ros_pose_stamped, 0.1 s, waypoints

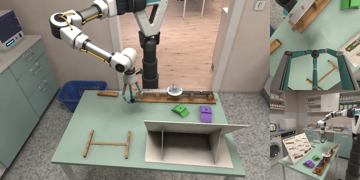R 389 -284 123, 1 -1 -100, 98 -18 1, 23, tips 0 -17 198, 16 10 198, -16 9 198. Base. Camera 1171 -495 877, -74 22 -64, 34 94 -7
pose: {position: {x: 0.3888, y: -0.2841, z: 0.1228}, orientation: {x: 0.769, y: 0.639, z: 0.000, w: 0.004}}
gripper: {position: 0.0234}
thumb: {thumb_x: 0.0000, thumb_y: -0.0172, thumb_z: 0.1979}
index: {index_x: 0.0164, index_y: 0.0095, index_z: 0.1983}
middle: {middle_x: -0.0157, middle_y: 0.0092, middle_z: 0.1984}
base: {forward: 0.0000, left: 0.0000, turn_left: 0.000}

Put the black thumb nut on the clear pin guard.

pose: {position: {x: 0.3708, y: -0.1023, z: 0.1446}, orientation: {x: 0.474, y: 0.880, z: -0.002, w: -0.003}}
gripper: {position: 0.0089}
thumb: {thumb_x: 0.0000, thumb_y: -0.0004, thumb_z: 0.1922}
index: {index_x: -0.0067, index_y: -0.0039, index_z: 0.1887}
middle: {middle_x: 0.0066, middle_y: -0.0054, middle_z: 0.1884}
